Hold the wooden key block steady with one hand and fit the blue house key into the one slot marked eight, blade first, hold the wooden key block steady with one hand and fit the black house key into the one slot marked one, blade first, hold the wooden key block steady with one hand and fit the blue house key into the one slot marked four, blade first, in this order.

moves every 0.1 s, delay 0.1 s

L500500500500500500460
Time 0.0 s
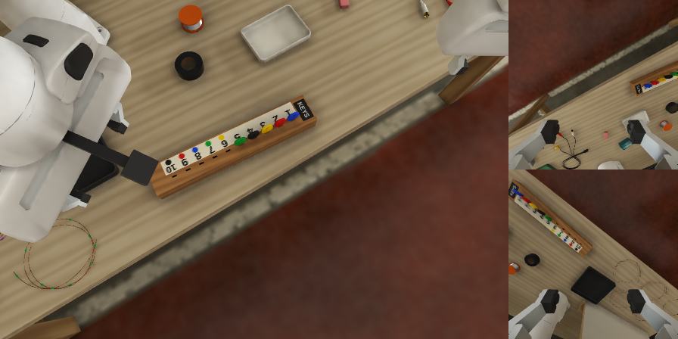C573 R456604283512599499463503407080e377513369 L577610317490599488401489495080e579538441

R499502501502507499500 L497501500500494501460
R498506503504518498500 L491502501501483503460
R496511505507531496500 L484504502503471506460
R495515506510543494500 L478506503504460509467
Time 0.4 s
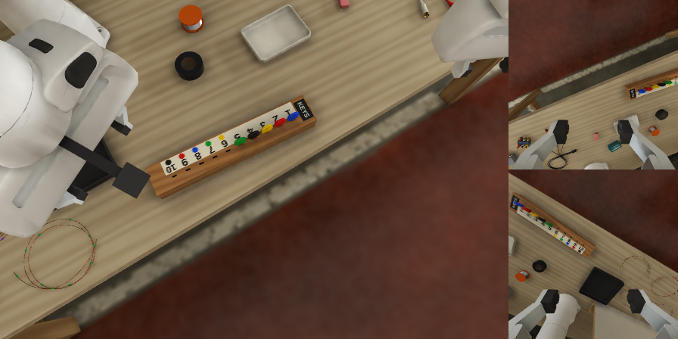C573 R456606284515599501440510421080e377513370 L573611317488599488406485470043e577536441

R495517506513549494500 L475507503505454511500
R495518506515550495500 L475507503506452511500
R495519506517550496500 L475508503507452511500
R496518506518549497500 L475509503507453511500
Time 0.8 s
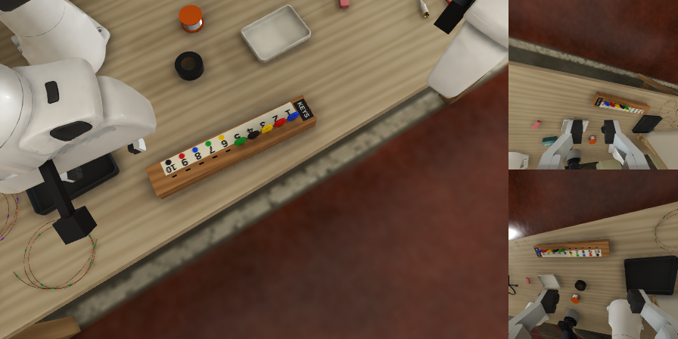C573 R454613286525597506406525479080e379513371 L564614318482597486445478419024e573533441

R496519506519548498500 L475510503508454511500
R496519505520548498500 L475510503509454512500
R497519504522547499500 L476510503510454512500
R497519503523547500500 L477510503511454512500
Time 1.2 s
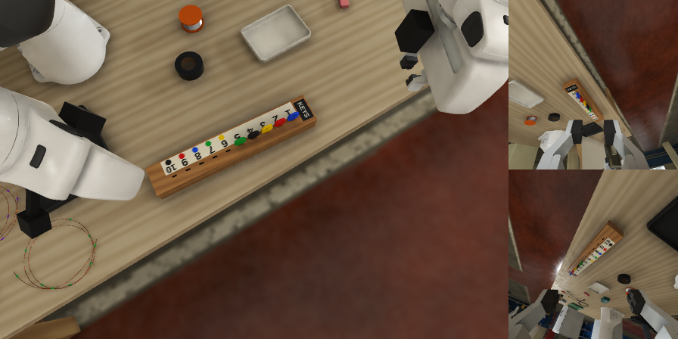C573 R452621289535593512420523556080e383512369 L553619320475596483517487402024e567530440

R497519504524546501500 L476511502511455513500
R497519504526545502500 L476512503512455513500
R498519503527544503500 L477513503513455513500
R498519503528544503500 L477513502513455513500
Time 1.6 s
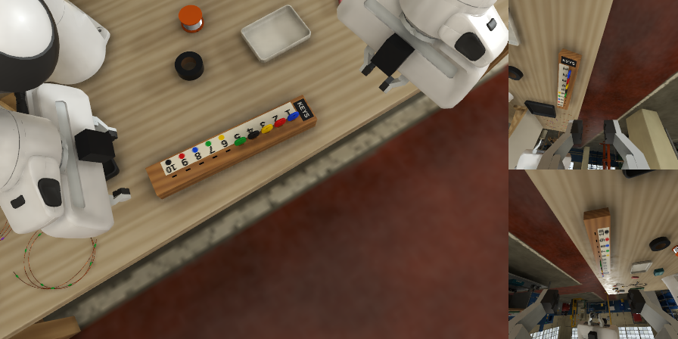C573 R451631290546587519487485598080e390511363 L541624321468593481582516444024e560528438

R498519503529543504500 L478515503514456514500
R498519503530542505500 L478515503515456514500
R499519503532541506500 L479516503516456515500
R499519502533540506500 L480517502517457515500
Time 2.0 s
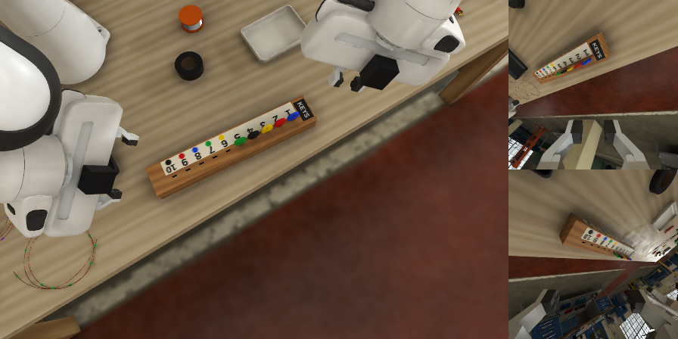C573 R450638292554581524542449575080e396511357 L533630322463591479592539505024e556528436

R499519502533539506500 L482519502518458515500
R498519502534538507500 L481519502518458515500
R499519502536537508500 L483520502519458515500
R499519501537536509500 L484521502519458515500
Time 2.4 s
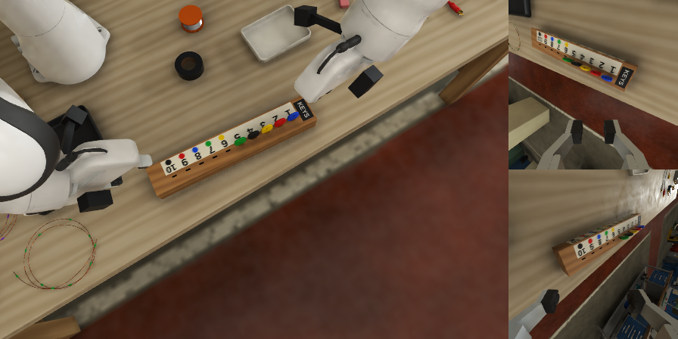C573 R450647292562573529575434505080e405513348 L525638323457587477556546569024e553530432

R499520501538535510500 L485522502520459516500
R499519501538534510500 L486521501521459516500
R499518502536530509500 L489521501520463515500
R499515501532525508500 L491518501517469513500
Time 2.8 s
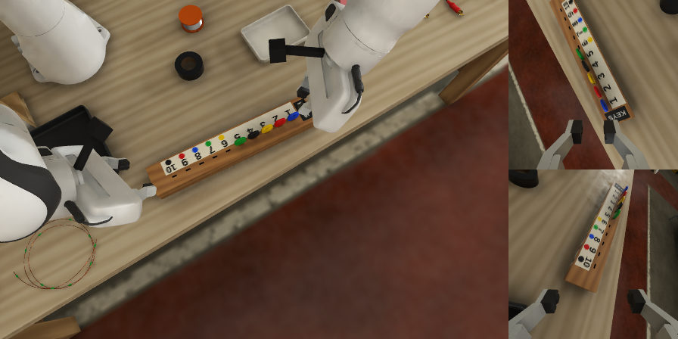C573 R450655293569564534565464433080e414518337 L519648324451584475491524597024e550534427

R500512500526519507500 L495515501514475510500
R500509500519513505500 L496511500510482508500
R499505501511507503500 L497507501506490505500
R499502500504503501500
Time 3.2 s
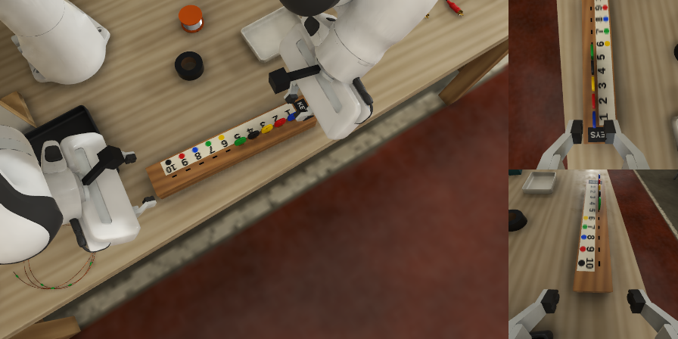C573 R449660294573557537545500411080e420524329 L516654324448581474455500589024e549538423

L499500500500500500500
hold
hold
R503504501 L500504500
R506512503 L500510500
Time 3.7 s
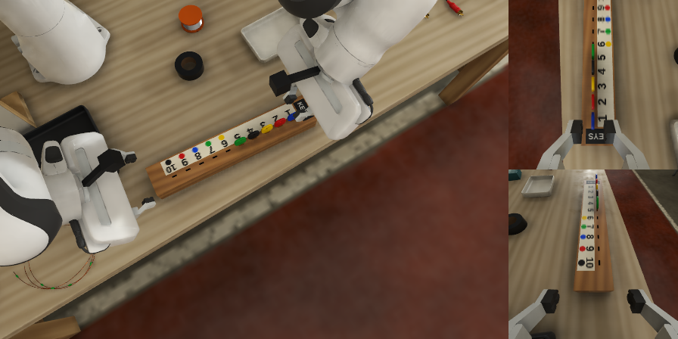C573 R449660293573557537545500411080e420524328 L516654324448581474455500589024e549538423

R508518505 L501516500
R509520505 L501518500
R508518504 L501516500
R506514503 L500512500
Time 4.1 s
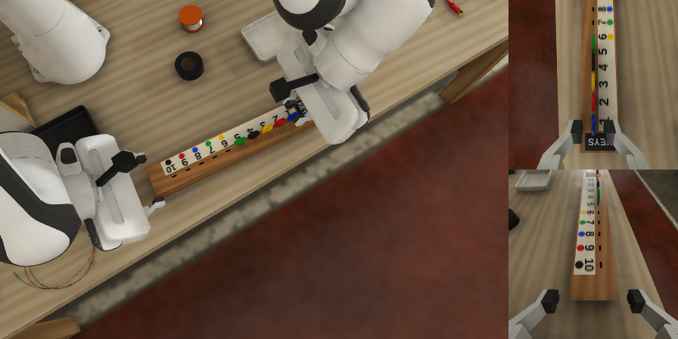C573 R453667295573557537545500411080e424528324 L516660324448581474455500589024e550542420

R503508501 L500507500
hold
hold
R500500500500500500460 L501500500500499500476
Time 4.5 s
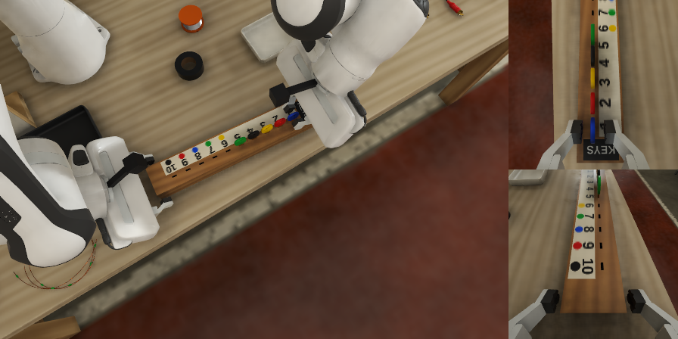C573 R454671296573557537545500411080e427531322 L516664324448581474455500589024e551544419

R501500500500500500460
R501500500500500500460
R500500500500500500460
R500500500500500500460
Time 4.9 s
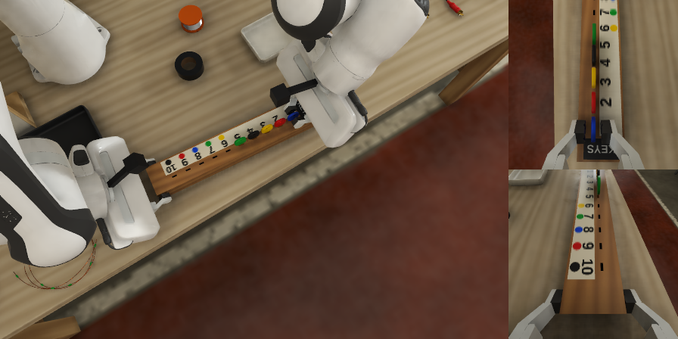C573 R454671296573557537545500411060e427531322 L516664324448581473454500589010e551544419

R500500500500500500490
R500500500500500500490
R500500500500500500490
hold
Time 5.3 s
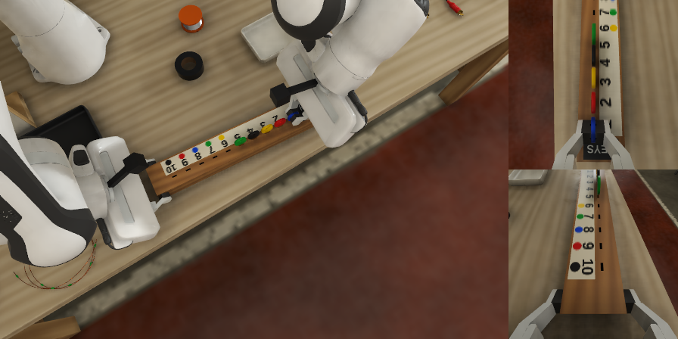C573 R454671296573557537545500411060e427531322 L516664324448581473454500589004e551544419

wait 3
L500495500
L500488500
L500477499
L499469499
L495463497
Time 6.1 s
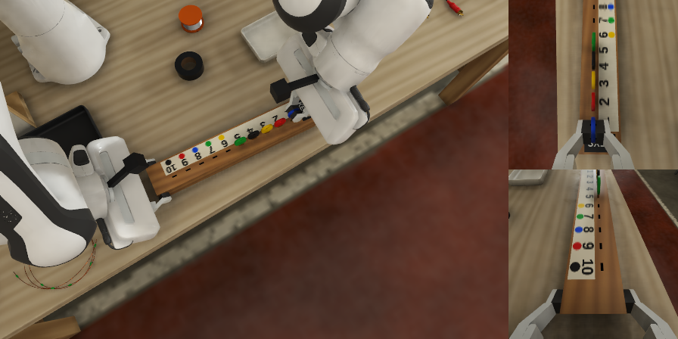C573 R454671296573557537545500411060e427531322 L516659324448581473454500589004e550541421

L489464495
L474476487
L460490479
L452500476
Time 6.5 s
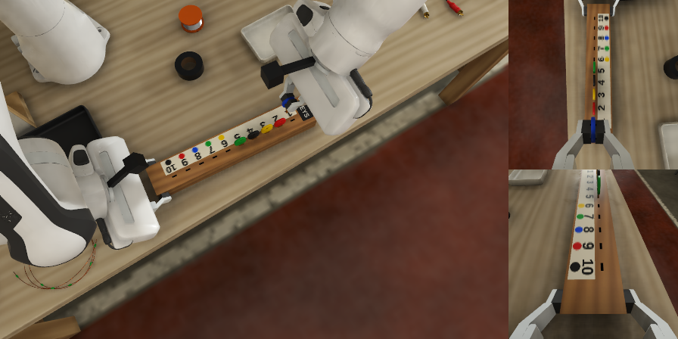C573 R454671296573557537545500411060e427531322 L508644320448581474454499589004e543536425

R500500500 L452501475
L452503475
L453505475499500500500
L456513477
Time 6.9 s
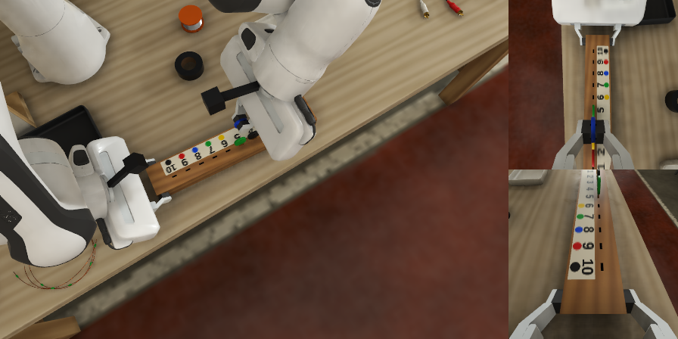C573 R454671296573557537545500411060e427531322 L490644311448582474454499589004e536542419

L462519481
L474521487
L486518492
L495511496
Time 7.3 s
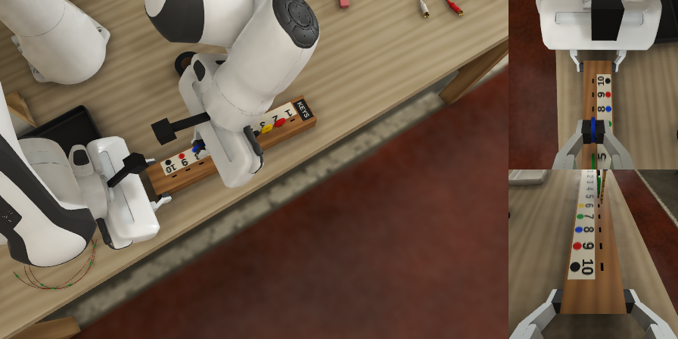C573 R454671296573557537545500411060e427531322 L473652303448582474455499589004e527554411

hold
L500500500
hold
hold
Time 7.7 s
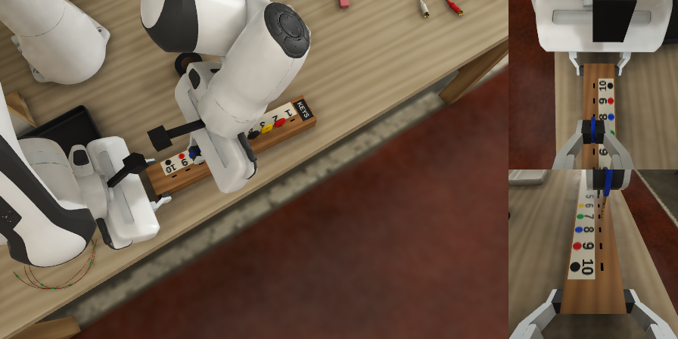C573 R454671296573557537545500411060e427531322 L473654302448581474455500589004e526555411

hold
L500502500
L500504500
L500505500
L499505500
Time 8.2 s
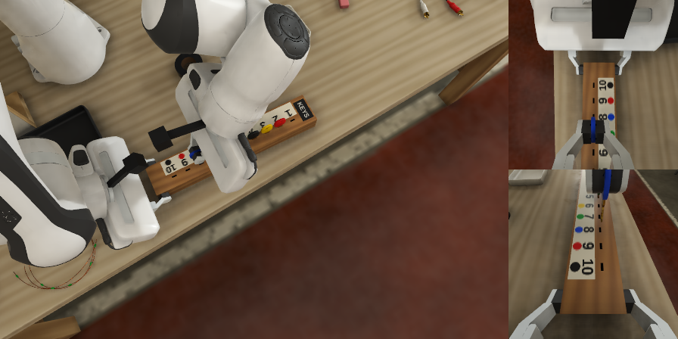C573 R454671296573557537545500411060e427531322 L473655302448581474455500589004e526556410

L499506500
L499506500
L500505500
L500505500
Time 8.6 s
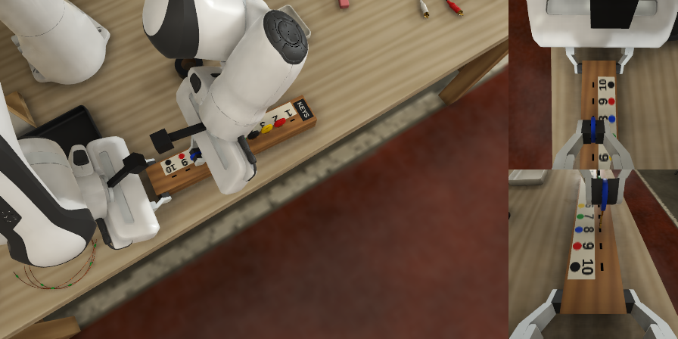C573 R454671296573557537545500411060e427531322 L472657302448581474455500589004e526557410

L500506500
L500506501
L500506501
L500506500
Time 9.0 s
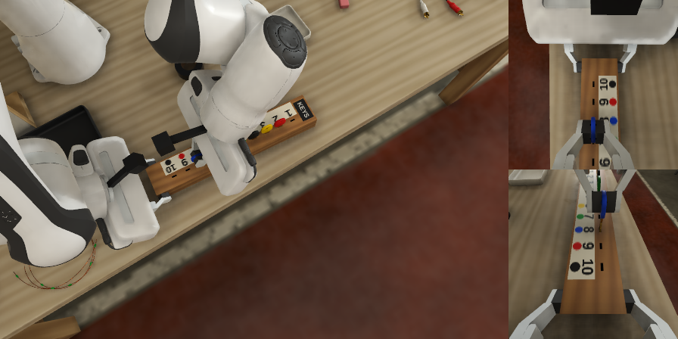C573 R454671296573557537545500411060e427531322 L472659302448581474454500589004e526559409

L500506500
L500505500
L500505500
L500506500
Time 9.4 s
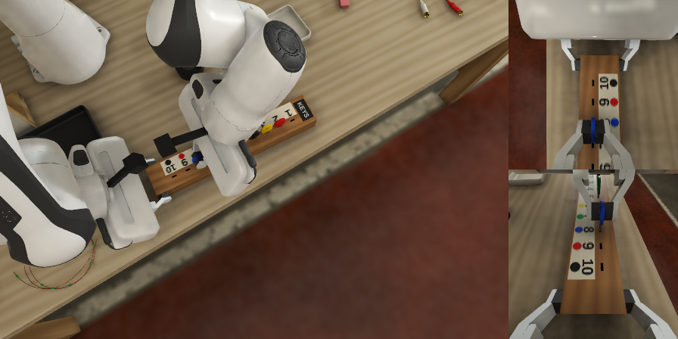C573 R454671296573557537545500411060e427531322 L472662302448581474455500589004e526560408

L500505500
hold
hold
L500501500500500500520
hold
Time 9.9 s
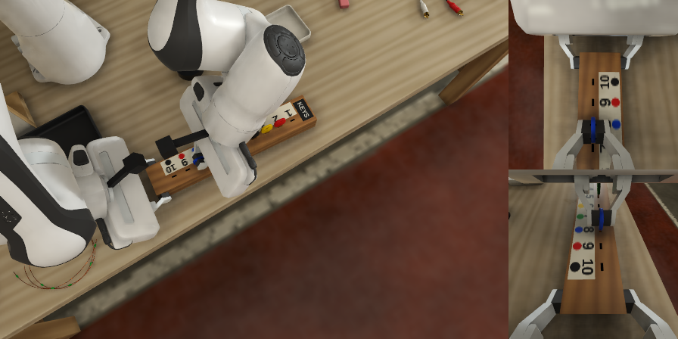C573 R454671296573557537545500411060e427531322 L472664302448581474455500589004e526562408

hold
hold
L500497499
L501489500
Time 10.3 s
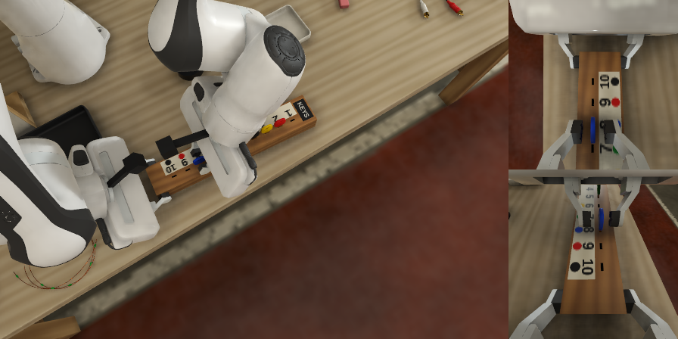C573 R454671296573557537545500411060e427531322 L472664302448581474454500589024e526562408

L503483501
L509482504
L518487510
L530491515
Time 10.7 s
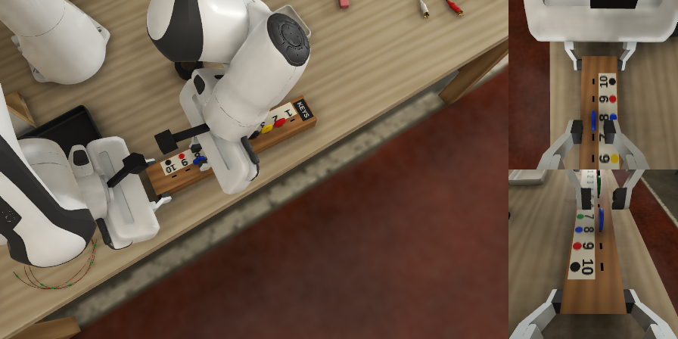C573 R454671296573557537545500411060e427531322 L475657304448581473454500589024e529555411

L538496519
L541502521
L537506520
L527513515
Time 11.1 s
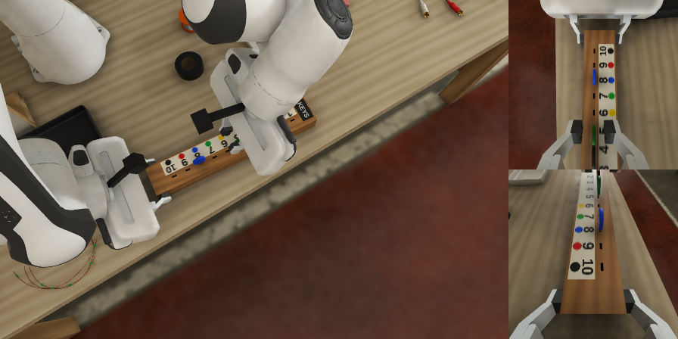C573 R454671296573557537545500411060e427531322 L489656310448581473454501589024e537548414

L516517509e514506497
L506518504
L503513501
L499506500
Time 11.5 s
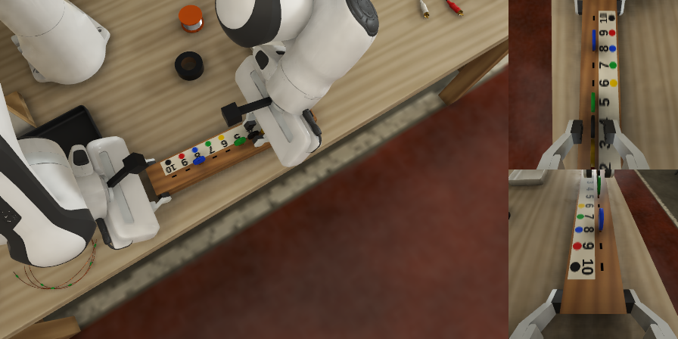C573 R454671296573557537545500411060e427531322 L497663315448581473454500589024e543550413

hold
hold
L500500501500500500476
hold
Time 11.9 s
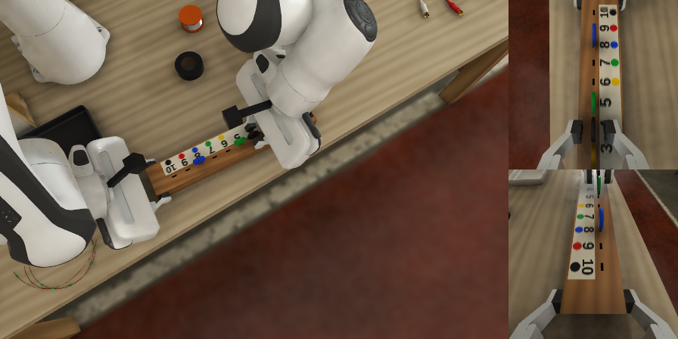C573 R454671296573557537545500411060e427531322 L497664315448581473455500589024e543550413

L500500500
hold
hold
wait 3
L500495500
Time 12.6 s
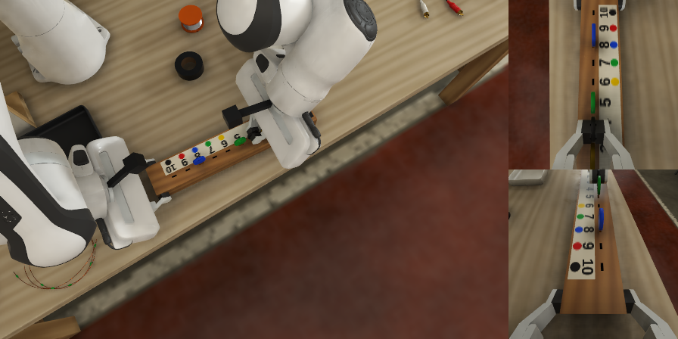C573 R454671296573557537545500411060e427531322 L497664315448581473454500589004e543550413

L500488500
L500477499
L501469500
L504463502
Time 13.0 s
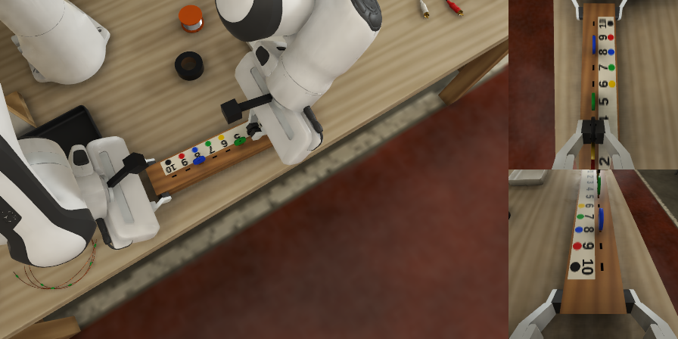C573 R454671296573557537545500411060e427531322 L498655315448581473454500589004e542545417

L509464505
L519475509
L528489514
L532499516
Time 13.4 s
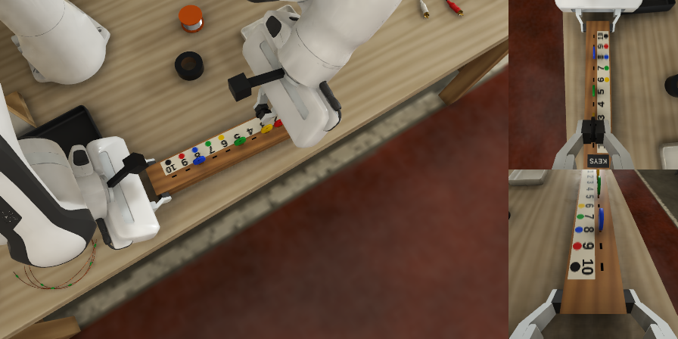C573 R454671296573557537545500411060e427531322 L505644319448581473454501589004e544536425

L530503515
L524512512
L516520508
L507523505
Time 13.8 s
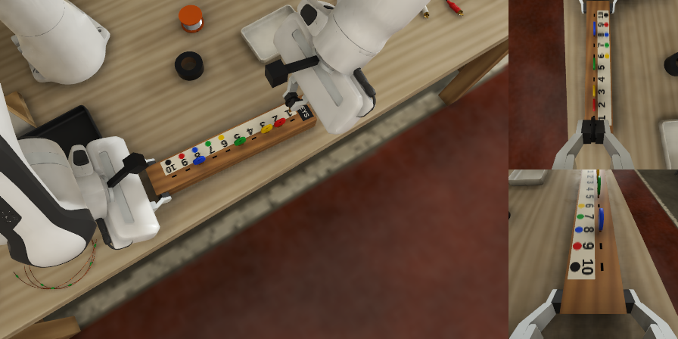C573 R454671296573557537545500411060e427531322 L515647324448581473455500589004e548534427

L502519501
L500510500
L500503500
hold
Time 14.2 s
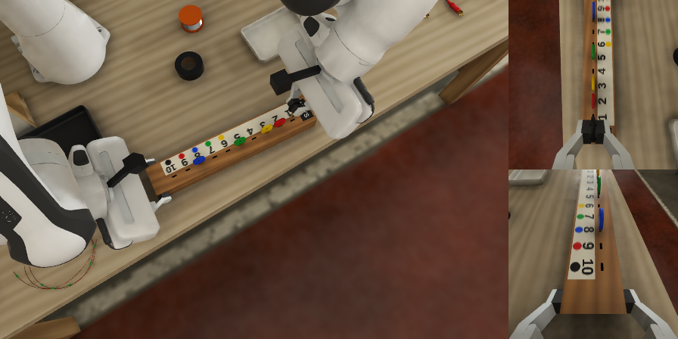C573 R454671296573557537545500411060e427531322 L516654324448581473454500589004e550538424

hold
L500502500
L500504500
L500505500
L500505500
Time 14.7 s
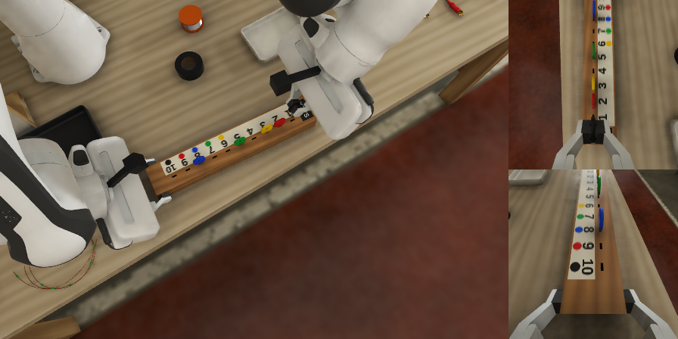C573 R454671296573557537545500411060e427531322 L516654324448581473455500589004e550538423

L500506500
L500506500
L500505500
L500505500
